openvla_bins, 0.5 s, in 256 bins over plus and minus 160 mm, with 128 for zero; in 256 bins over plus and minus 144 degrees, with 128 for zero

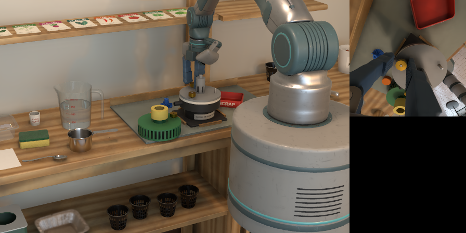R 79 -116 2108, -3 91 41, 69 31 -65, 33. Base. Camera 867, 2 -91 -41

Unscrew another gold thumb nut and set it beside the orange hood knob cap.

116 129 126 127 177 150 94 128 128 128
